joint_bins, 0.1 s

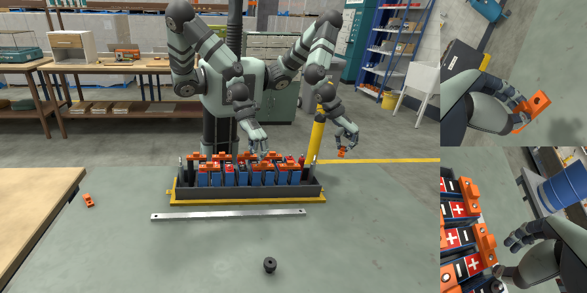R joints 149 10 39 126 32 9 -1, 462 -63 170, 3 -2 -100, 96 26 2, 28, tips 13 19 104, 20 59 105, 6 60 105, -8 34 55. L joints 146 16 27 120 57 0 37, 488 260 160, 1 0 -100, -71 -71 -1, 9, tips 13 -28 105, 20 -49 105, 5 -50 105, -9 -36 47. Torso joints 787. Base. Camera 1094 -395 572, -84 28 -47, 31 95 2

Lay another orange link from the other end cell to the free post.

132 137 119 133 133 130 131 87 128 128 128 128 128 128 128 128 128 128 128 128 137 131 135 136 122 129 110 0 128 128 128 128 128 128 128 128 128 128 128 128 127 128 128 128
